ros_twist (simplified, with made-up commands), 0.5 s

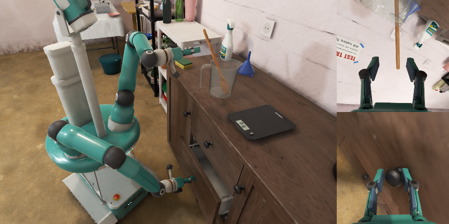R 562 200 92, 19 88 -43, 61 24 76, 38. L 389 396 738, 31 95 -4, -85 26 -46, 60. Camera 947 -398 1111, -53 59 -61, 74 67 0

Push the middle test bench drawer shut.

right_twist: {linear: {x: 0.056, y: 0.103, z: 0.002}, angular: {x: 0.00, y: 0.00, z: 0.00}}
right_gripper: {position: 0.030}
left_twist: {linear: {x: 0.000, y: 0.000, z: 0.000}, angular: {x: 0.00, y: 0.00, z: 0.00}}
left_gripper: {position: 0.060}
